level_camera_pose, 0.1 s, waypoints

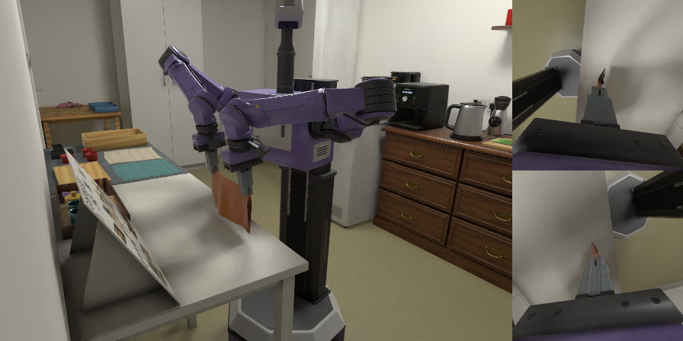R -137 358 1123, 11 99 6, 86 -13 49, 2. L -23 358 926, 11 99 6, -86 13 -49, 2. Base. Camera 503, 0 31 95, 100 -1 0
R466590531511599506586487549002 L494589482511599506414513451002 B500500500

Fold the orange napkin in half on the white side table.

R465588549517598510585480550000 L494587501516598510416519450002
